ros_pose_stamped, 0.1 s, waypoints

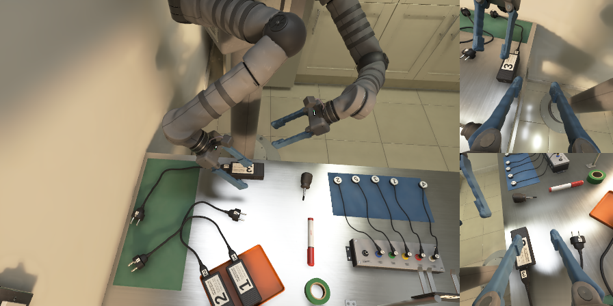R 501 -262 73, 42 56 -71, 81 -59 2, 64. L 423 -105 91, -35 -68 -64, -89 45 0, 64. Camera 854 -462 814, -50 22 -84, 41 91 0
right_pose: {position: {x: 0.5008, y: -0.2620, z: 0.0726}, orientation: {x: -0.823, y: -0.422, z: -0.343, w: 0.165}}
right_gripper: {position: 0.0637}
left_pose: {position: {x: 0.4230, y: -0.1048, z: 0.0914}, orientation: {x: 0.472, y: -0.773, z: 0.223, w: 0.360}}
left_gripper: {position: 0.0640}

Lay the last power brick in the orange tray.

right_pose: {position: {x: 0.4624, y: -0.2453, z: 0.0724}, orientation: {x: -0.793, y: -0.474, z: -0.328, w: 0.197}}
left_pose: {position: {x: 0.4232, y: -0.1049, z: 0.0916}, orientation: {x: 0.473, y: -0.772, z: 0.224, w: 0.361}}
